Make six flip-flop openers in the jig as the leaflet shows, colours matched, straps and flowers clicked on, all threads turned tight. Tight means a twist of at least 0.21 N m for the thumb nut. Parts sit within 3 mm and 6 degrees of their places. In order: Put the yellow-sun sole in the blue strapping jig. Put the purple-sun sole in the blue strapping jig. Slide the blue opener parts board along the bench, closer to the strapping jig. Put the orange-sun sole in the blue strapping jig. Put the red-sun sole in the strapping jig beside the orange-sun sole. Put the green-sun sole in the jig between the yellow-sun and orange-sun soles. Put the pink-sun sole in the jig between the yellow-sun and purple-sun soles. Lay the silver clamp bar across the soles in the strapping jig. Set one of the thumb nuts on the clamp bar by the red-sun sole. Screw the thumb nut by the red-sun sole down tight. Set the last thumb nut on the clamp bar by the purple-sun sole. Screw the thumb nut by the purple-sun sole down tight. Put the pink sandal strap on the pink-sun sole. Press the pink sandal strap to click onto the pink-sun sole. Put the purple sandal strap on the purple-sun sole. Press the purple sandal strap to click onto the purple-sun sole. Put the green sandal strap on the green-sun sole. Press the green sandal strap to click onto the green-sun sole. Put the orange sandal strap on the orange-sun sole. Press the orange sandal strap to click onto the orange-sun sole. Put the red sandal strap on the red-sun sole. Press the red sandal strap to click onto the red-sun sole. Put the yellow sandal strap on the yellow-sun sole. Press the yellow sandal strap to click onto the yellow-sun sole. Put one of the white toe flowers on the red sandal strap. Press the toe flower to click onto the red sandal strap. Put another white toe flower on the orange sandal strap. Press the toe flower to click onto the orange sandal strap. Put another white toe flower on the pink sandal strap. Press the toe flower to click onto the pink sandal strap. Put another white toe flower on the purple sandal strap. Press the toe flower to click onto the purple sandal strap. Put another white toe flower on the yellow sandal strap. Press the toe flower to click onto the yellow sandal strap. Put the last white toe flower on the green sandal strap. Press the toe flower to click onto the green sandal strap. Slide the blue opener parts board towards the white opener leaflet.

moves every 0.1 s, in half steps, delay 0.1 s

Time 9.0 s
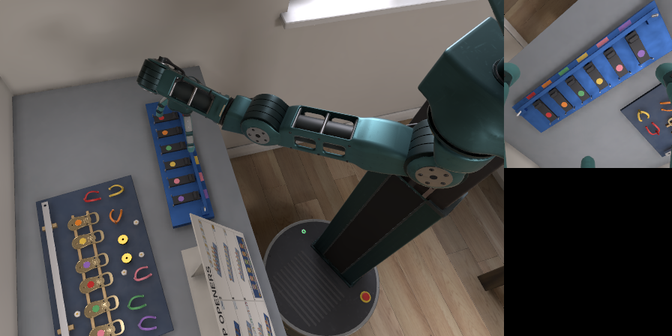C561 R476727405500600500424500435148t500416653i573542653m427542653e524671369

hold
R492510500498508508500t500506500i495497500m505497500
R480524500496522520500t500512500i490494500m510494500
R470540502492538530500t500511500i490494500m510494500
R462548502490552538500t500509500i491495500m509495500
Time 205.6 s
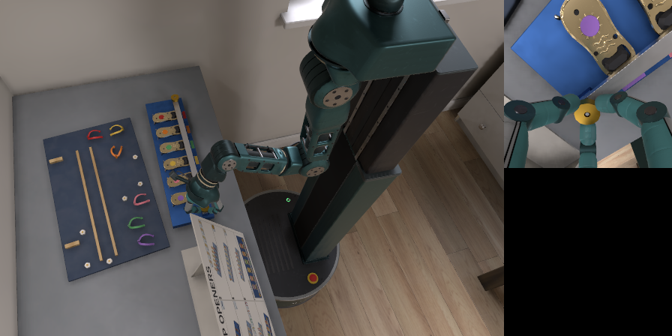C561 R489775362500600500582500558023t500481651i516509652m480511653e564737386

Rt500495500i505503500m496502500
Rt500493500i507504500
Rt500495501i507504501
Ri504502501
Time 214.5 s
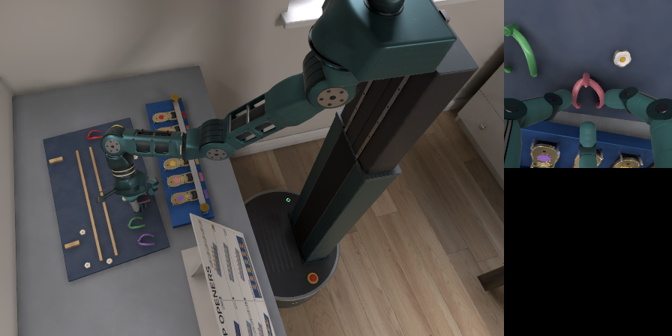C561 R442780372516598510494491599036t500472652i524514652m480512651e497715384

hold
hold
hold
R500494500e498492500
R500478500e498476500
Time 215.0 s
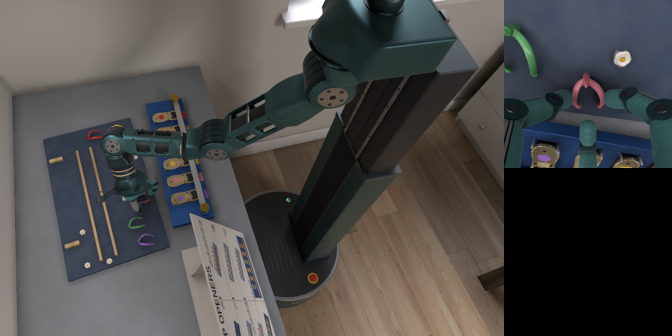C561 R442780372516598510494491599034t500473653i524514652m481511651e497715384

R500462500e498460500
R500454500e498454500
R500456500e498454500
R500466500e498464500
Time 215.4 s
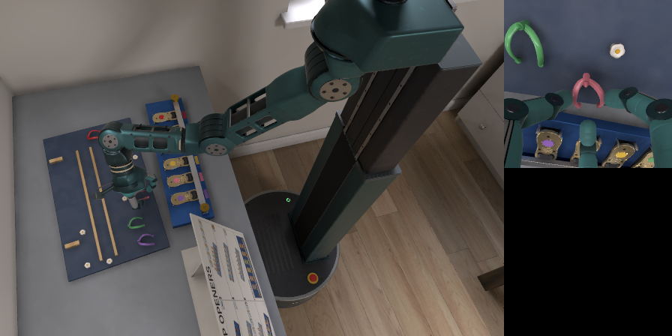C561 R442773372516598510494491599034t500473653i524514652m481511651e497708384

hold
hold
R500500500
hold
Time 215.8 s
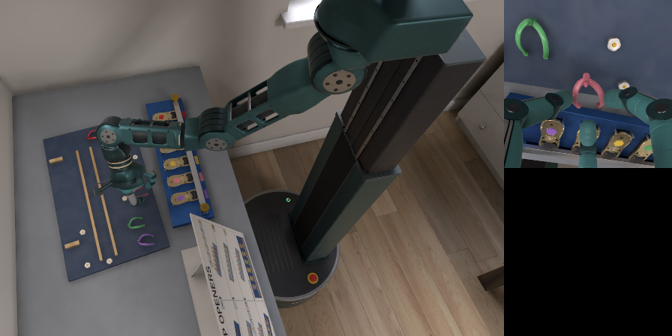C561 R442769372516598510494490599034t500473653i524514652m481511651e497704384

hold
R520484512500504500500
R542472525500510500500
R568478539500518500500
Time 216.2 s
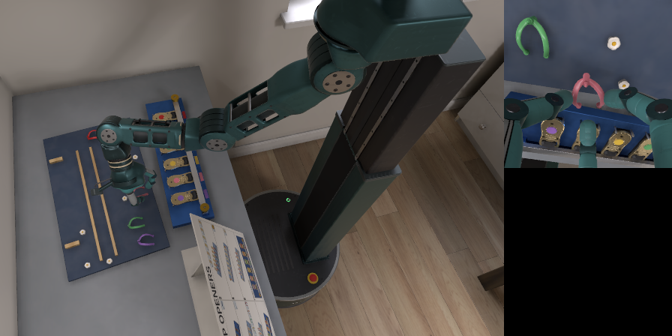C561 R443768373516598510495491599034t500473653i524514652m481511651e499705384

R583490547500526500500
R591504551500530500500
R587516549500530500500
R566530537500522498500
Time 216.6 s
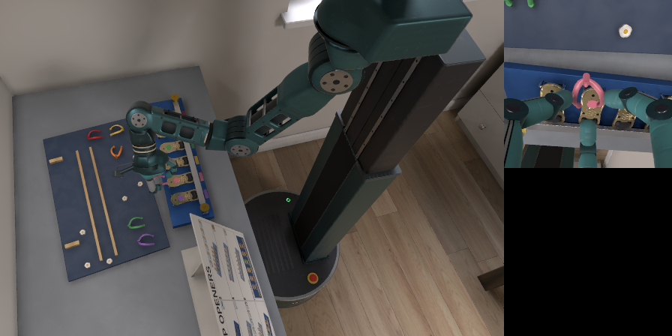C561 R459765382516598507512491599034t500473653i524514652m482511651e516717388

R542536522500514498500
R520524510
hold
R500500500
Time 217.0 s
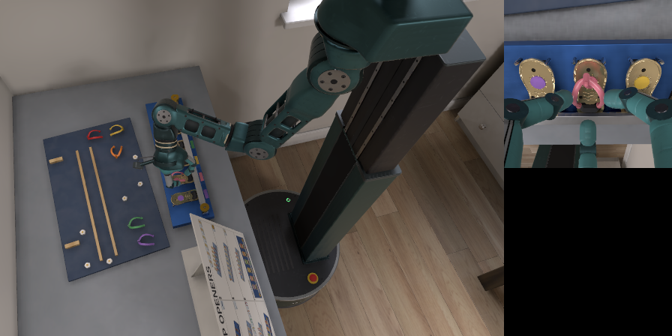C561 R469771387518598505523491597034t500473653i524514652m482511651e527722389

R500500500
R500502500
R500506502
R500512504500502498500
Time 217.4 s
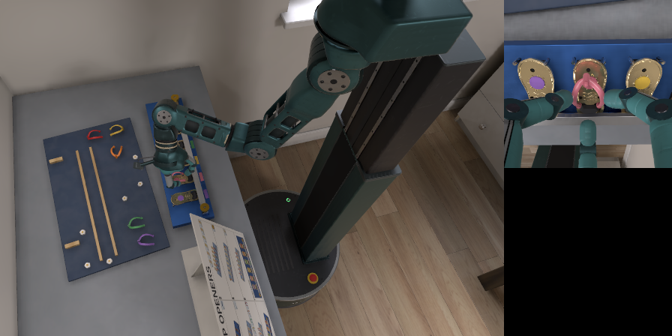C561 R469772387518598505523491597034t500473653i524514652m482511651e527722389

R500516504
R500516502t500503499i496498499
R500510500t500501500i499499500
Rt500499500i501500500
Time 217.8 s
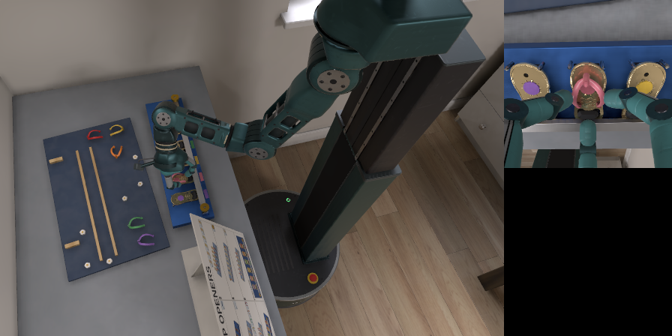C561 R469775388519598505523491597034t500473653i524514653m482511651e527722390

Rt500499500m499501500
Rt500498500i501501500m498501500
Rt500497500i502501500m497502500
Rt500496500i504502500m496502500
hold
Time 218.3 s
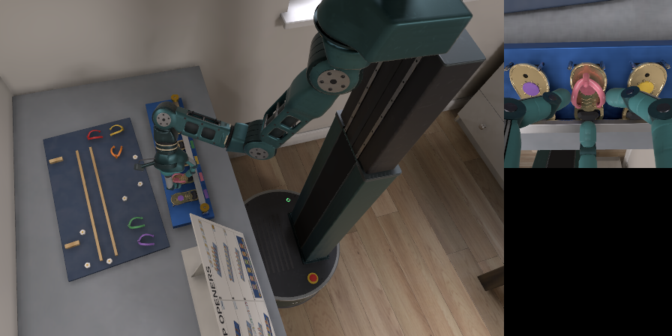C561 R469775388518598505523491597040t500470653i527515653m479512651e527722390

Ri501500500m495503501
hold
Rm496502502
hold
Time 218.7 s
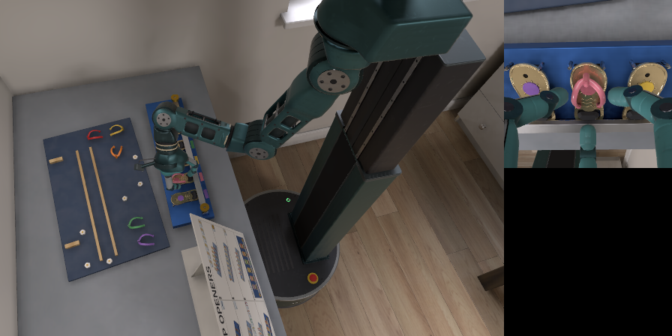C561 R469775388519598505523491597046t500468653i528516653m475515652e527722390

hold
hold
R500488500m499500500
R498480500t500504500i497498500m503498500
R492482500t500510500i492495500m508495500
